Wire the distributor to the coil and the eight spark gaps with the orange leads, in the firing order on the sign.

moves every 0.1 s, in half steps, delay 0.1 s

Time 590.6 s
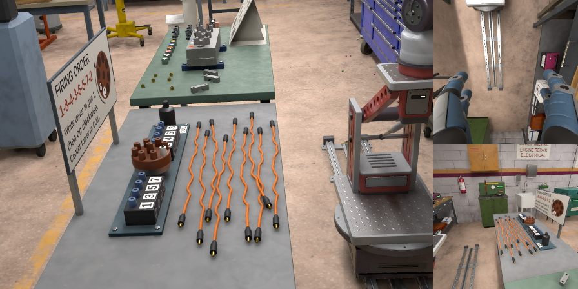C525 R710617575500600500600500497126t518426647i518574647m482574647r482426647e680499646

hold
B503500497
B511500489
B522500478
B533500467
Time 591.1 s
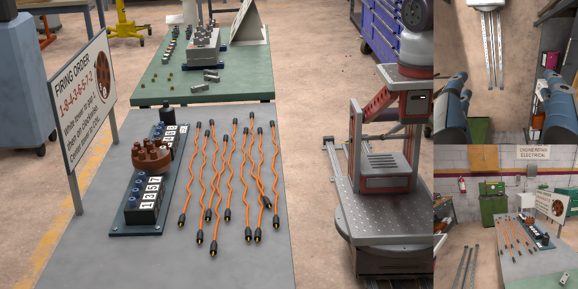C525 R707617572500600499600500495126t518426647i518574647m482574647r482426647e679499644

B543500457
B552502449
B560504442
B565507437
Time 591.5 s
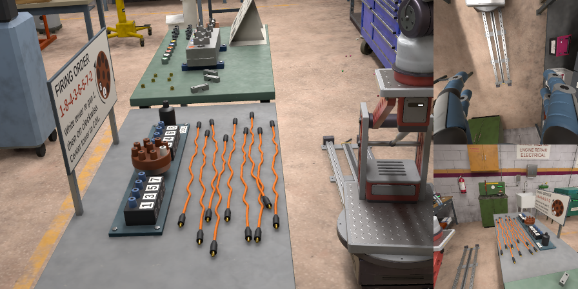C525 R684617549500600499598500482126t518426647i518574647m482574647r482426647e667499627

B568511433
B568514432
B567516433
B562519436
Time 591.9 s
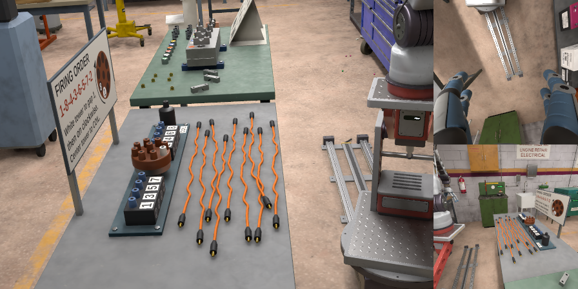C525 R650617520500600500593500464126t518426647i518574647m482574647r482426647e648499600

B556521440
B549520447
B541519455
B531516465
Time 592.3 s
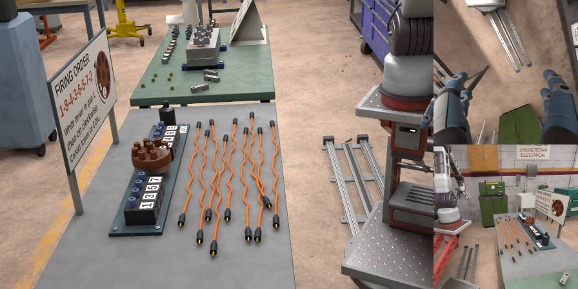C525 R621617501500600500586500449126t518426647i518574647m482574647r482426647e630499579

B521512475
B511506486
hold
hold
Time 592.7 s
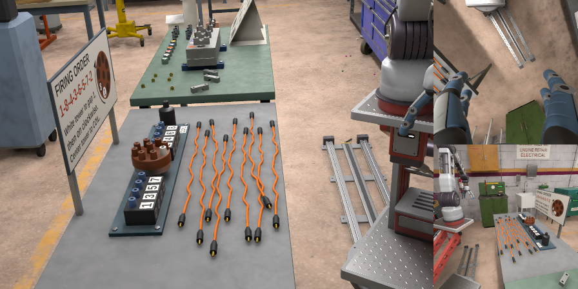C525 R610617495500600500582500443126t518426647i518574647m482574647r482426647e623499571

hold
hold
hold
hold
R492498513500502500500t500502500i500499500m500499500r500501500
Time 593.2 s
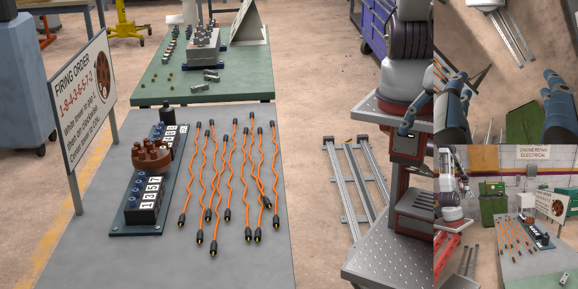C525 R610617495500600500583500444126t518426647i518574647m482574647r482426647e623499571

R482496529502506499500t500505500i500495500m500495500r500505500
R468496549502512499500t500508500i500492500m500492500r500508500
R456498563504516499500t500510500i500490500m500490500r500510500
R444496584504520499500t500510500i500489500m500489500r500511500
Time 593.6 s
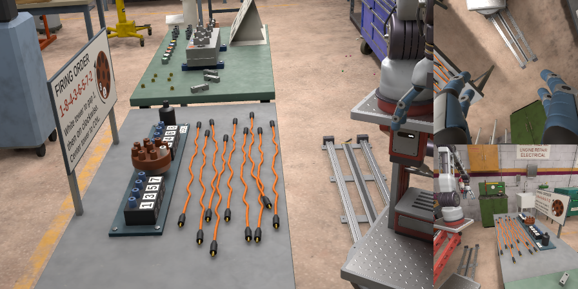C525 R606617502500600501579500439118t518433647i518567647m482567647r482433647e622498575

R434496600506526498500t500508500i500489500m500489500r500511500
R428498608506530500500t500506500i500489500m500489500r500511500
R428500606506532500500t500505500i500489500m500489500r500511500
R430500607504534499500t500506500i500489500m500489500r500511500
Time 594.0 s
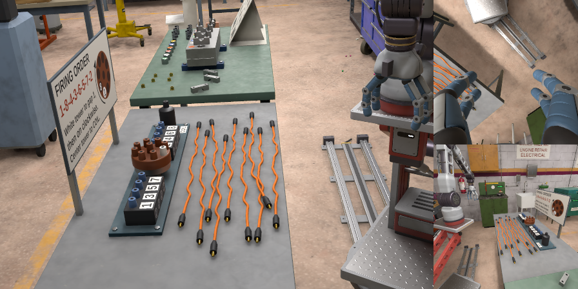C525 R592616523502600504566501425095t518443647i518554647m482554647r482446647e620495586

R428500608504536499500t500507500i500489500m500489500r500511500
R428500608504538499500t500508500i500489500m500489500r500511500
R428500606504540499500t500508500i500489500m500489500r500511500
R428500608504542499500t500508500i500488500m500488500r500512500
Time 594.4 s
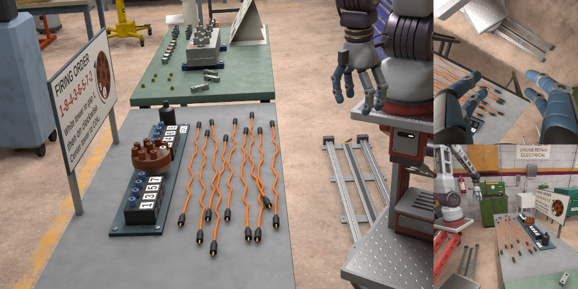C525 R577616545505600504544501410074t518452647i518541647m482541647r482459647e621494597

R428502606502542499500t500509500i500488500m500488500r500512500
R430502607502542499500t500508500i500488500m500488500r500512500
R430502605504544499500t500509500i500488500m500488500r500512500
R428502606504544499500t500510500i500494500m500494500r500506500
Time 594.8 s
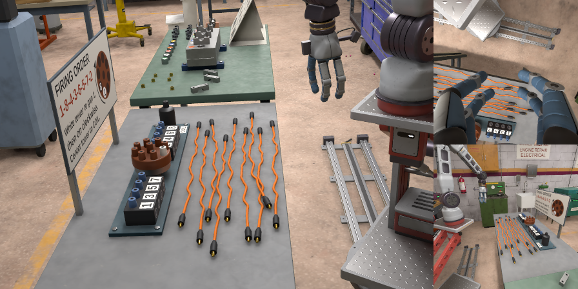C525 R562617567508600503516501401050t518462647i518528647m482528647r482472647e620493601

R428504606502544499500t500511500i500494500m500494500r500506500
R428502608502544499500t500511500
R428502608503544501500t500502499i500497499m500497499r500503499
R426502609503544501500t500507498i500488496m500488496r500512496
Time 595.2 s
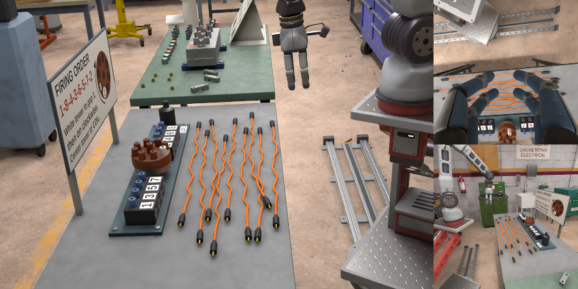C525 R548617589510599500484502401030t518475647i518521647m482521647r482479647e613494603

R428502608503544501500t500502500i500499500m500499500r500501500
R426504609503542501500t500504501
R428504608503540501500t500500501i500503501m500503501r500497501
R426504609503540501500t500503500i500503500m500503500r500497500
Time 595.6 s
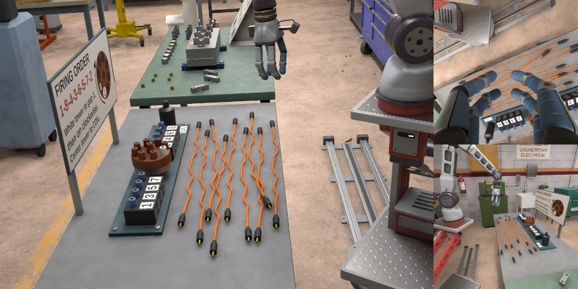C525 R533618611509600498455502411024t518478647i518518646m482518646r482482646e602496608

R429502610503540501500i500502500m500502500r500498500
R429502610503542503500
R431502609503542503500
R430504607503542503500
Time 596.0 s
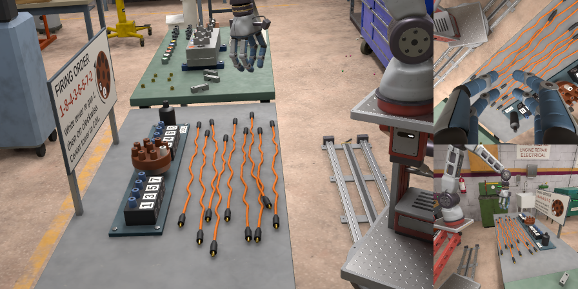C525 R518618633507600496431502428024t518480647i518520646m482520646r482480646e590501616

R431504609503544503500
R432502607503546503500
R434502606503546503500
R434502606505548503500
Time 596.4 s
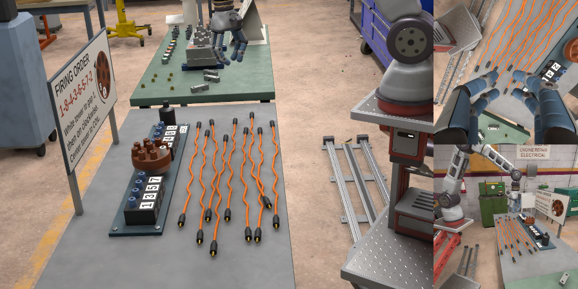C525 R504618656505600495411502454024t518480647i518520646m482520646r482480646e578508627

R435502608506548504500
R435502608504546507500
R437504607504542507500
R445506594504532507500
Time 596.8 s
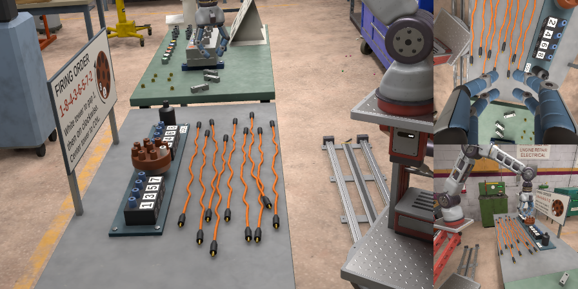C525 R490619678500600497401500486024t518480647i518520646m482520646r482480646e568518638

R456506576505522509500
R470508554504512507500
R478510537
R489508518501502502500
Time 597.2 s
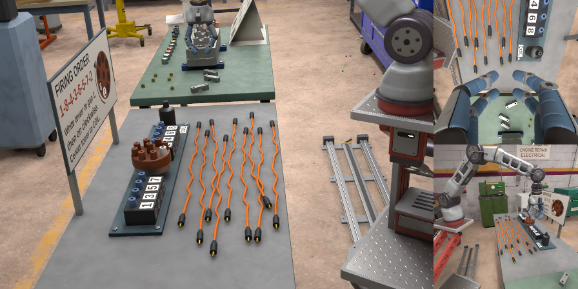C525 R481620693496600500400496500024t518480647i518520646m482520646r482480646e561527647

R496504508501500502500
R500500500
hold
hold
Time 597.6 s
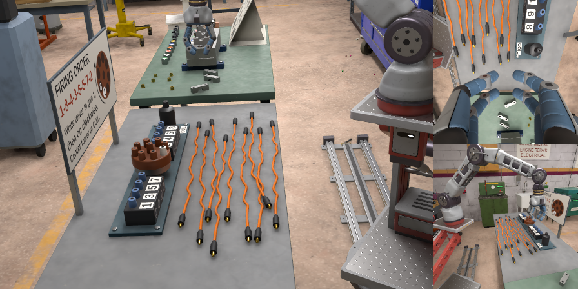C525 R480621694495600500400495500024t518480647i518520646m482520646r482480646e560529648

R499506498
R497516497e496516493
R497528497e494530489
R498540494e493540485
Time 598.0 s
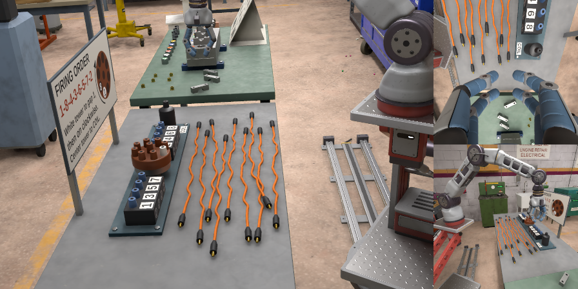C525 R480623694495600500400495500024t518480647i518520646m482520646r482480646e560530648

R500546500e492542488
R499554498e491546490
R501550502e492544490
R500544500e495542491
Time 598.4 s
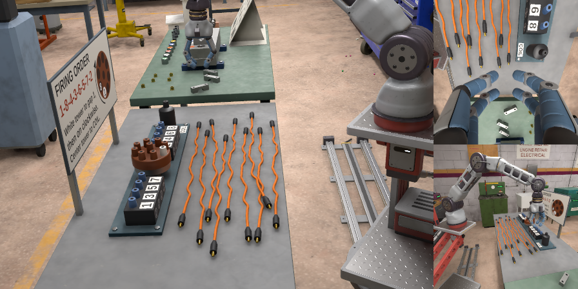C525 R480633693495600500400495500024t518480647i518520646m482520646r482480646e558539646

R500542500e495540491
R500540500e495540491
R501542502e496542493
R501540502e496542493
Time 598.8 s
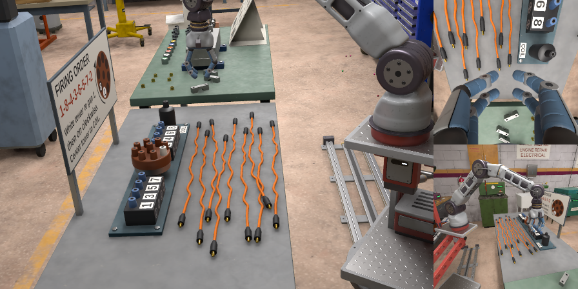C525 R480642693495600500400495500024t518480647i518520646m482520646r482480646e557548644

R501542502e496542493
R500542500e496542493
R500544500e496542493
R503542501e498542494
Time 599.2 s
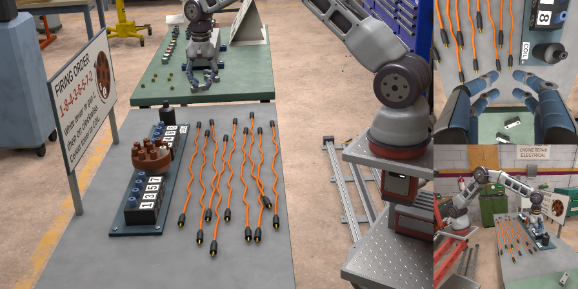C525 R480651694495600500400495500024t518480647i518520646m482520646r482480646e556556642

R503542501e498542494
R501542502e498542494
R501540502e496542495
R501540502e499542496
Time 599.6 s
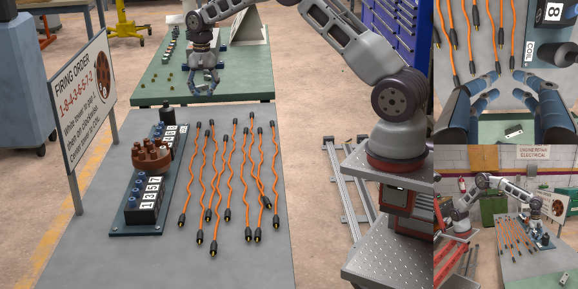C525 R480660694495600500400495500024t518480647i518520646m482520646r482480646e555565641

R500538500e499542496
R501532502e501540496
R501522502e501528496
Re501512497
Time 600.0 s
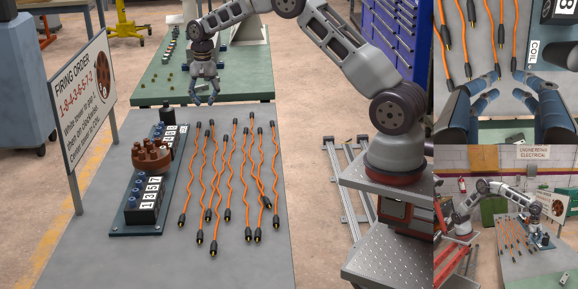C525 R480667694495600500400495500024t518480647i518520646m482520646r482480646e555574640

hold
hold
hold
hold
R491518492499502498500
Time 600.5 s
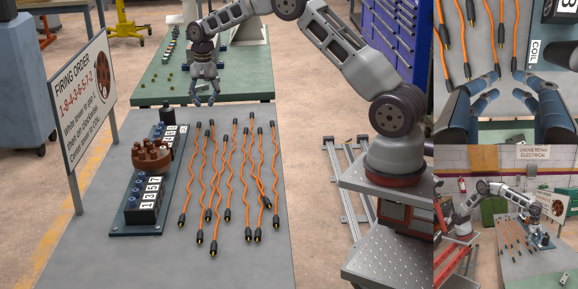C525 R480668694495600500400495500024t518480647i518520646m482520646r482480646e555575640

R480536485501502496500
R470556480503502495500
R470562478503502495500
R476562485501502496500
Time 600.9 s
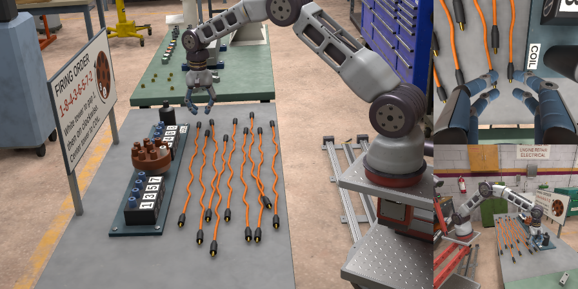C525 R476676691498600501400498501024t518480647i518520646m482520646r482480646e551579640

R484552490
R494538496499502498500
R499526498
R500518500
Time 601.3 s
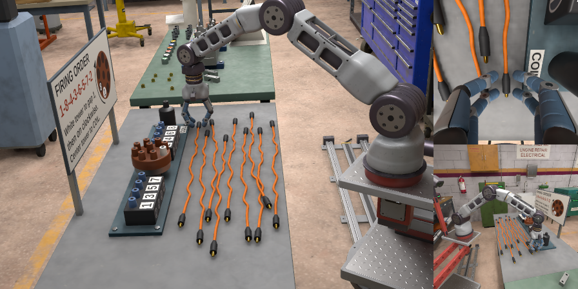C525 R473685689500600501400500502024t518480647i518520646m482520646r482480646e546585641

R500510500
R500504500
R500502500
hold
hold
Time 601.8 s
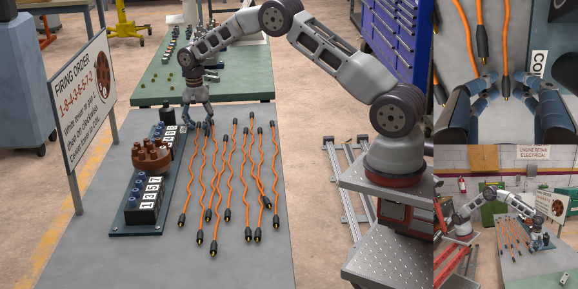C525 R473687689500600501400500502024t518480647i518520646m482520646r482480646e545586641

hold
R500504500
R500510500
R500514500
R500500500
hold
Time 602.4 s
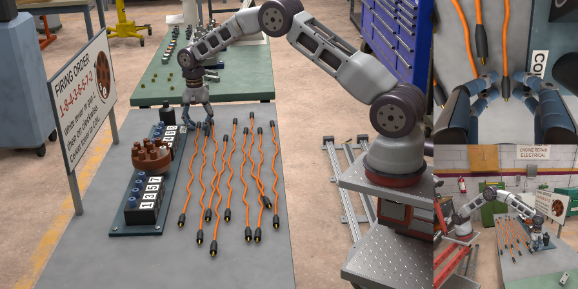C525 R473688689500600501400500502023t518480647i518520646m482520646r482480646e545587641

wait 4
Rt500501500i500499500m500499500r500501500
Rt500505500i500496500m500496500r500505500
Rm500495500
Rt500505500i500496500r500505500
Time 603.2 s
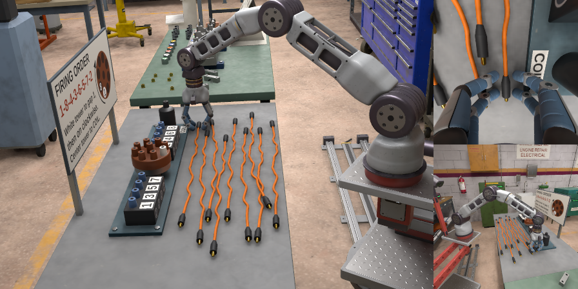C525 R473688689500600501400500502019t518483647i518518646m482518646r482482647e545587641

Rt500505500i500495500m500495500r500505500
Rt500505500m500495500r500505500
Rt500505500i500495500m500501500r500501500
Rt500505500i500495500m500501500
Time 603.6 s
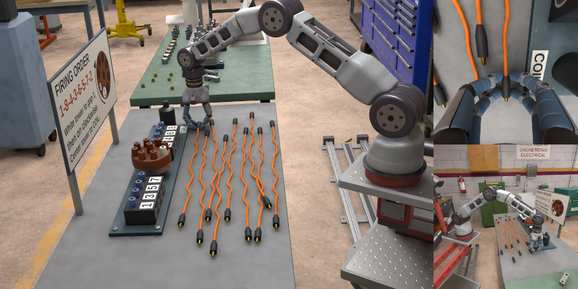C525 R473688689500600501400500502008t518489647i518513646m482515647r482485647e545587641

Rt500500499i500495500r500500499
Rt500509496i500488495m500485495r500514495
Rt500518490i500475486m500471486r500528486
Rt500527485i500465477m500462477r500537478
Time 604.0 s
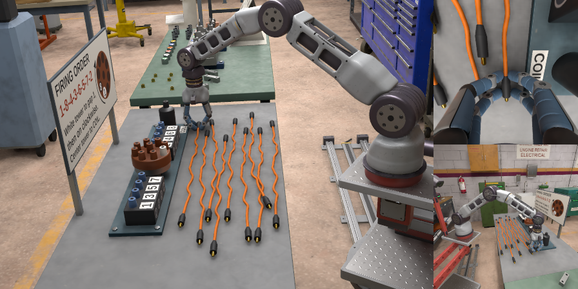C525 R473688689500600501400500502005t518490646i518511647m482515647r482487646e545587641

R500500500m500463478
R502486499501500502500
R503472495499500504500
R503462491492504513500
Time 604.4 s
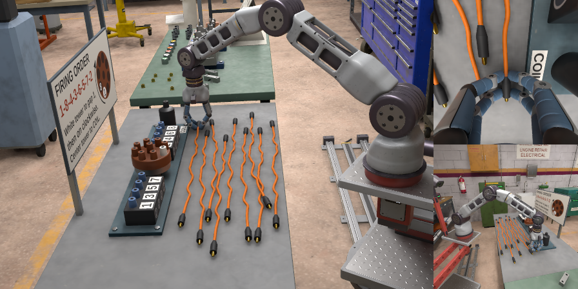C525 R474686689499600501400499502004t518491646i518511646m482514646r482488646e545586641

R503462484480510521500
R503462482468518532500
R497466478460524539500
R495468478458528544500
